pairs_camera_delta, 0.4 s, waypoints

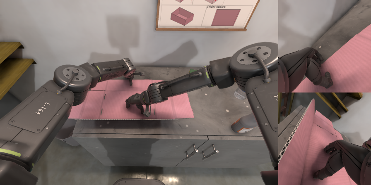R -21 87 661, -1 62 79, -89 -37 27, 70, tips 12 -2 104, 18 81 106, 4 80 105, -10 81 102, -23 81 89. L -47 -69 805, 0 69 72, 0 72 -69, 25, tips 13 -13 90, 13 -65 91, 5 -36 63, -8 -33 56, -18 -33 50. Base. Head 2 51. Camera 1383, 0 -63 -78

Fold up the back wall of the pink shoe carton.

R: position x=+2 y=+11 z=+12 rotation rx=-1.4 ry=+1.3 rz=-0.7 grip=+1 thumb thumb_x=+2 thumb_y=+5 thumb_z=+1 index index_x=+0 index_y=+0 index_z=-1 middle middle_x=-2 middle_y=+11 middle_z=+2 ring ring_x=+0 ring_y=+0 ring_z=+0 little little_x=+0 little_y=+1 little_z=+0 | L: position x=+0 y=+8 z=-6 rotation rx=-0.4 ry=+0.1 rz=+0.0 grip=+1 thumb thumb_x=+0 thumb_y=+0 thumb_z=+0 index index_x=+0 index_y=-1 index_z=+2 middle middle_x=+0 middle_y=+0 middle_z=+0 ring ring_x=+0 ring_y=+0 ring_z=+0 little little_x=+0 little_y=+0 little_z=+0 | base forward=+0 left=+0 turn_left=+0.0 | head pan=+0.0 tilt=-0.1
